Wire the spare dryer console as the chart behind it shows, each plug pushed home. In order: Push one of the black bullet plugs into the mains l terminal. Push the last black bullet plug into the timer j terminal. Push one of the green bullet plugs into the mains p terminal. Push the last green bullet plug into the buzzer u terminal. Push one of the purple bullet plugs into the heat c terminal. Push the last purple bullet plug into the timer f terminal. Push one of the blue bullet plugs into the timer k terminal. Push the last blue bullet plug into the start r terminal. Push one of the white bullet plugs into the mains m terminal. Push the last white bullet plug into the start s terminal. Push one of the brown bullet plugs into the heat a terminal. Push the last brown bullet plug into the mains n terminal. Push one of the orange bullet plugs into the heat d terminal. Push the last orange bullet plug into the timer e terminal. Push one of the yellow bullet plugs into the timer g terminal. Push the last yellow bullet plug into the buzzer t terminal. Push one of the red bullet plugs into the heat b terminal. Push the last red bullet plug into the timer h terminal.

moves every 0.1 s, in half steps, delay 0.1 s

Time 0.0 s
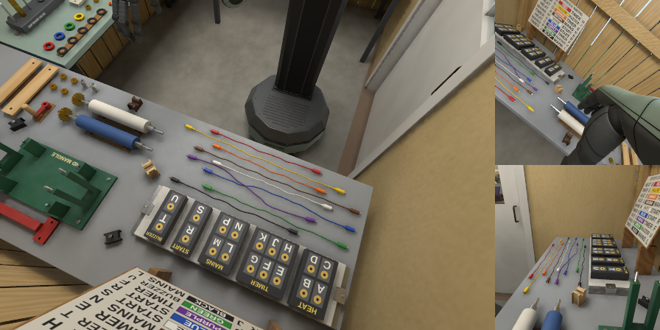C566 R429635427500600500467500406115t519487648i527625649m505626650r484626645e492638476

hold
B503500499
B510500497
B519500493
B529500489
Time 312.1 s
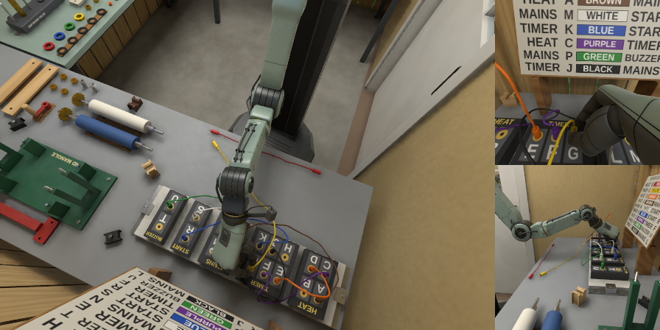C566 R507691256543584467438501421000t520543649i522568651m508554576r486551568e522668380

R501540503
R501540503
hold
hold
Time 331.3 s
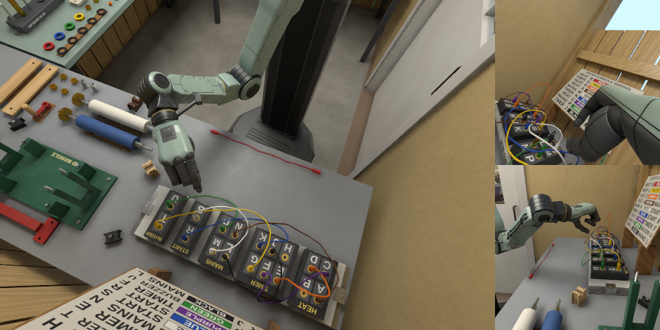C566 R477656308528577443526436428012t520534648i520578650m508552589r486549580e507677408

R582504533483472519500
R582504533482472516500
R582504533482472516500
R582502533481474518500
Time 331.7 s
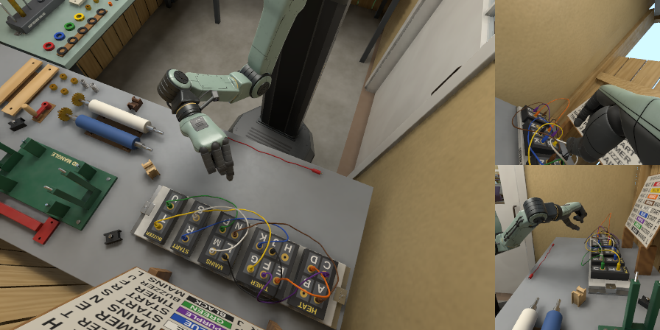C566 R495656315529572437549432445012t520534648i520578650m508552589r486549580e515680414

R582502533483474519500
R582504533483474519500
R582504533483472519500
R580504532482472516500
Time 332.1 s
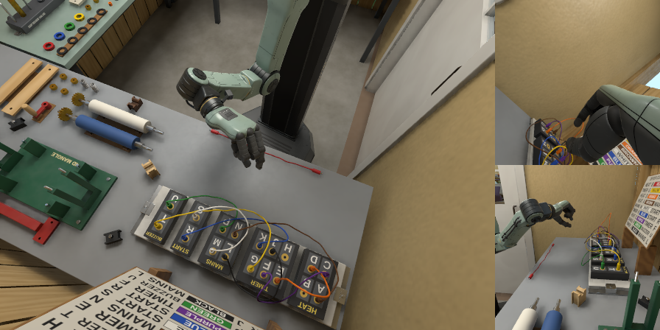C566 R513657322531568433568435466012t520534648i520578650m508552589r486549580e523683419

R580504532482472516500
R582502533483474519500
R582502533483474519500
R580504532483472519500
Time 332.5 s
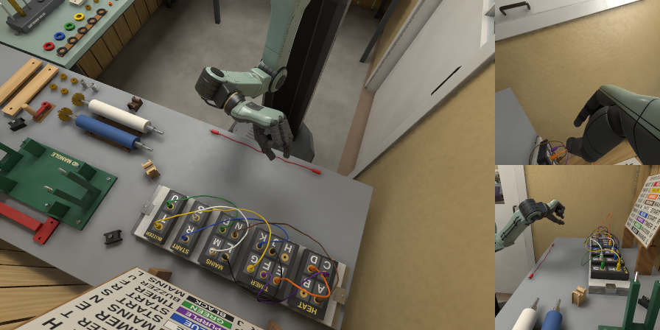C566 R533656330535562430583444493012t520534648i520578650m508552589r486549580e530684424

R580504532483472519500
R580504532481474518500
R578508531481474518500
R573516528483474519500
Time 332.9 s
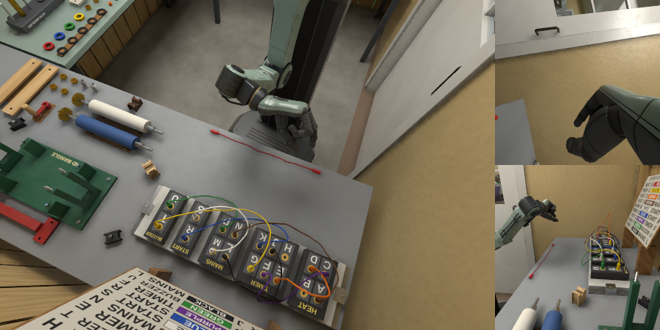C566 R549657337540557428589456514012t520534648i520578650m508552589r486549580e535684429

R564526524483474519500
R548546520484474517500
R535566514484474517500
R521584507484476517500
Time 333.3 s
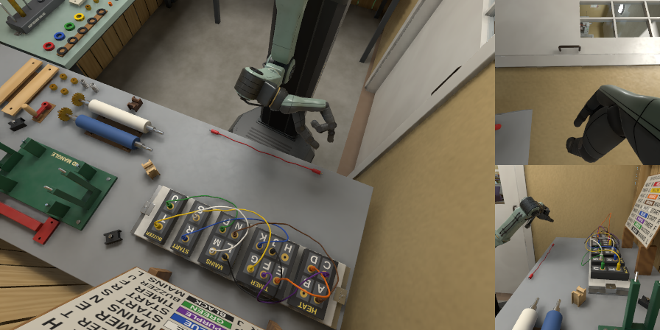C566 R562664342546553429589472536012t520534648i520578650m508552589r486549580e538685435

R509596504485476518500
R502604501485478518500
R500604500485478518500
R502594496486482516500
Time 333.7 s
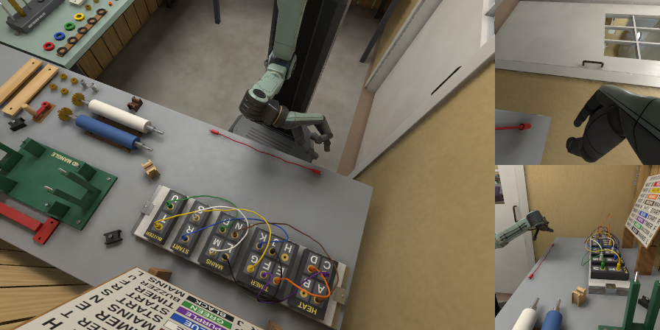C566 R564686342552551431583489554012t520534648i520578650m508552589r486549580e539684438

R503578493490486513500
R506552492494490508500
R506528492
R502510495
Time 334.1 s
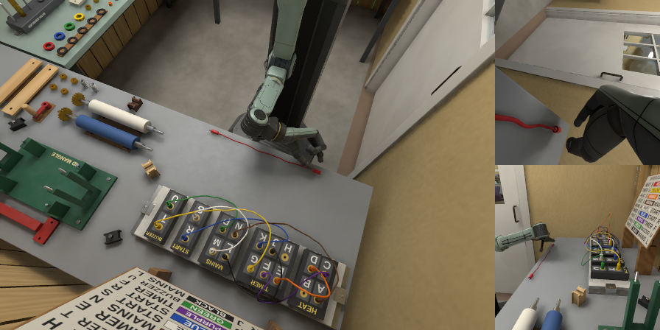C566 R565701341555549433578500563012t520534648i520578650m508552589r486549580e539684438

R501502498499500502500
hold
hold
R502510495
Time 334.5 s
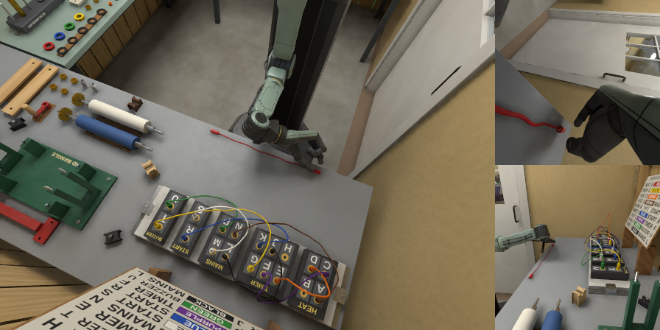C566 R566702340555549432578500563012t520534648i520578650m508552589r486549580e539684438

R504522491502502501500
R507530490
R506530492
R504522495
